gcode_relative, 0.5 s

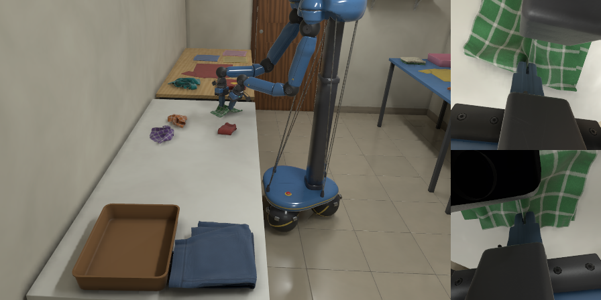R 563 -62 49, -3 2 -100, 65 76 0, 3. L 502 -10 53, 31 -27 -91, -65 -76 0, 2. Base. Camera 515 2390 950, 1 -89 -45, -100 -2 2

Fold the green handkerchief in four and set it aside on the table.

T1 G91 G1 X0.5 Y-0.3 Z34.7 A0.5 B-0.2 C0.0 S2.4
T2 G91 G1 X-0.3 Y0.3 Z34.9 A0.7 B-0.4 C0.0 S3.0
